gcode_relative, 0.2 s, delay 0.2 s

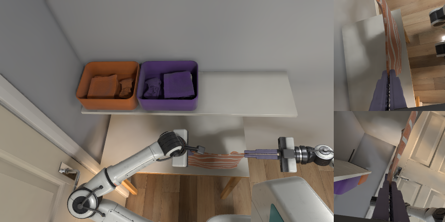R 390 -24 1039, 6 98 -20, -97 1 -26, 3. L 392 203 1035, 25 -24 -94, -97 0 -26, 3. Base. Camera 61 202 1923, 51 11 -86, 6 -99 -8

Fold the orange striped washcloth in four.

T1 G91 G1 X-19.8 Y-0.7 Z-6.7 A0.3 B2.6 C0.0 S4.9
T2 G91 G1 X-19.4 Y0.9 Z-7.4 A0.1 B2.6 C0.1 S5.2
